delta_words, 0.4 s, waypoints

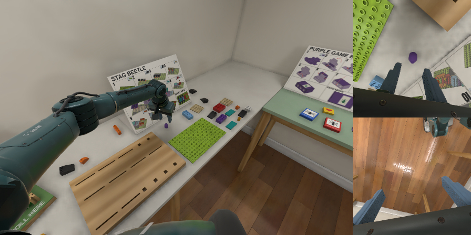R 438 302 44, 0 100 1, -96 -1 27, 110. L -57 518 581, 10 97 23, -92 0 40, 42. Base. Camera 583, 0 66 75, 100 0 0

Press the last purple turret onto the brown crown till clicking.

R right 0 L right 2 down 4 away 2 tipaway 0 B500500500
